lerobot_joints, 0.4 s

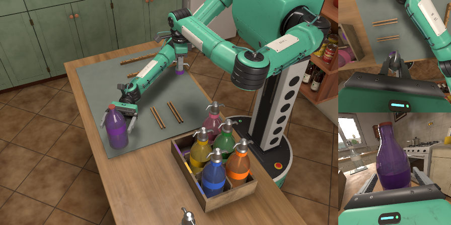R joints 49 1 -48 48 -44 20 -102, 829 115 110, 61 79 0, 79 -61 1, 104. L joints 98 23 -92 108 -83 89 65, 500 19 245, 0 0 -100, -34 -94 0, 27. Torso joints 707. Base. Camera 979 984 1055, -28 -64 -71, -91 42 -2
{"right_j1.pos": 49.4, "right_j2.pos": 0.7, "right_j3.pos": -48.1, "right_j4.pos": 47.5, "right_j5.pos": -44.3, "right_j6.pos": 20.2, "right_j7.pos": -102.3, "right_grip.pos": 94, "left_j1.pos": 97.9, "left_j2.pos": 22.7, "left_j3.pos": -91.6, "left_j4.pos": 107.8, "left_j5.pos": -82.6, "left_j6.pos": 89.2, "left_j7.pos": 65.0, "left_grip.pos": 24, "t1.pos": 706.9, "forward.pos": 0.0, "left.pos": 0.0, "turn_left.pos": 0.0}

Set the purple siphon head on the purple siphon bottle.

{"right_j1.pos": 49.3, "right_j2.pos": 0.8, "right_j3.pos": -48.1, "right_j4.pos": 47.7, "right_j5.pos": -44.4, "right_j6.pos": 20.0, "right_j7.pos": -102.6, "right_grip.pos": 41, "left_j1.pos": 97.9, "left_j2.pos": 22.7, "left_j3.pos": -91.5, "left_j4.pos": 107.9, "left_j5.pos": -82.6, "left_j6.pos": 89.2, "left_j7.pos": 65.0, "left_grip.pos": 0, "t1.pos": 706.9, "forward.pos": 0.1, "left.pos": 0.1, "turn_left.pos": 0.0}
